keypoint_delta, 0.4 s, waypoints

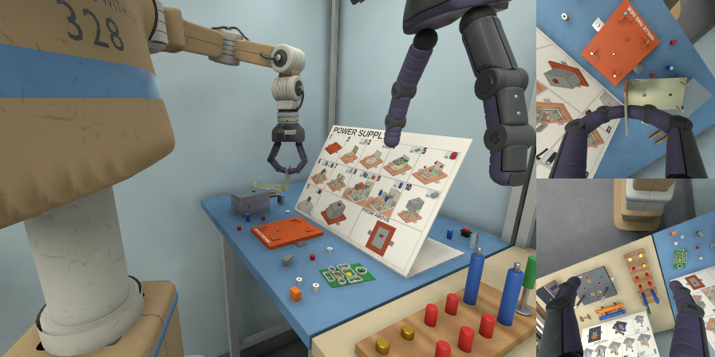R 142 41 243, 0 100 0, -6 0 100, 126, tips 0 -74 146, 0 74 147. L 53 209 788, 0 100 0, -96 0 27, 0, tips 0 8 129, 0 -6 131. Base. Camera 350, -1 27 96, 100 3 0

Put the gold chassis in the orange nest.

R501500500 L523536443503501492511499516t500481485i500530473 B500500500
